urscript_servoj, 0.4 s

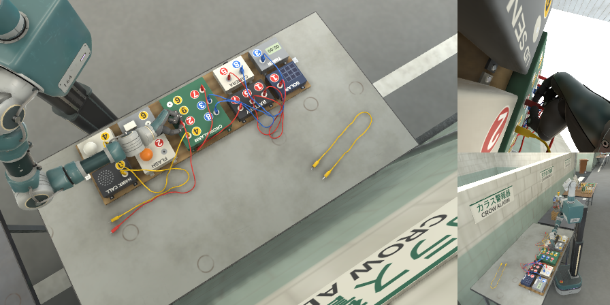R joints -3 31 -56 107 -130 14 69, 323 99 52, 79 39 -47, -45 90 -1, 0, tips 16 37 105, 18 57 109, 6 45 63, -10 43 56, -22 42 51. Torso joints 871. Base. Camera 639 -186 1187, -10 22 -97, 91 42 0
servoj([-0.0596, 0.5419, -0.9828, 1.8628, -2.2770, 0.2446, 1.2050])
rq_move(255)
set_thumb([0.016, 0.037, 0.105])
set_index([0.018, 0.057, 0.109])
set_middle([0.006, 0.045, 0.063])
set_ring([-0.010, 0.043, 0.056])
set_little([-0.022, 0.042, 0.051])
set_torso([0.871])
set_base([0.000, 0.000, 0.0000])

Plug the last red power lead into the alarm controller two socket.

servoj([-0.0654, 0.5464, -0.9747, 1.8671, -2.2801, 0.2577, 1.2028])
rq_move(254)
set_thumb([0.020, 0.055, 0.094])
set_index([0.022, 0.037, 0.096])
set_ring([-0.011, 0.043, 0.056])
set_base([0.000, 0.000, -0.0001])
